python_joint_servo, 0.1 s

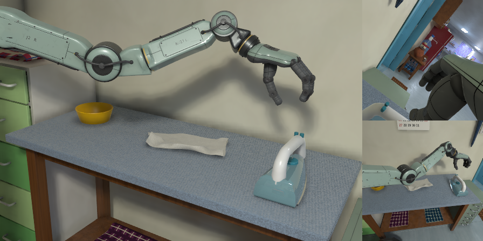R joints 59 63 51 -25 -62 27, 483 -798 262, 3 -34 -94, 8 -93 35, 55, tips 20 20 148, 27 93 150, 5 93 150, -16 94 146. Torso joints 523. Camera -582 -1088 560, 81 48 -33, 52 -85 2
arm.servo_j([1.027, 1.107, 0.885, -0.432, -1.084, 0.475])
arm.gripper.move(0.055)
arm.move_thumb(0.020, 0.020, 0.148)
arm.move_index(0.027, 0.093, 0.150)
arm.move_middle(0.005, 0.093, 0.150)
arm.move_ring(-0.016, 0.094, 0.146)
torso.move(0.523)

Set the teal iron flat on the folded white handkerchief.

arm.servo_j([1.027, 1.110, 0.889, -0.430, -1.089, 0.471])
arm.move_thumb(0.020, 0.019, 0.148)
arm.move_ring(-0.016, 0.093, 0.146)
torso.move(0.503)
